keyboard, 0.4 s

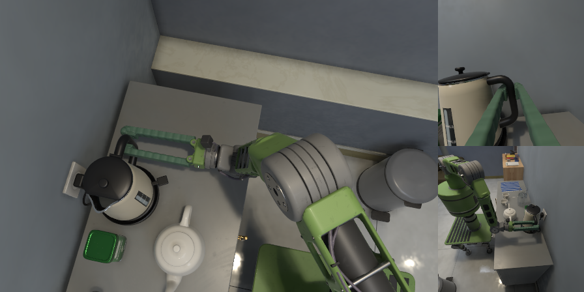R -240 908 290, -98 4 19, 19 -2 98, 19. Camera 1900, 1 96 29, 100 -1 0

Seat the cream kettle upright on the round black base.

> a1 f15 x19
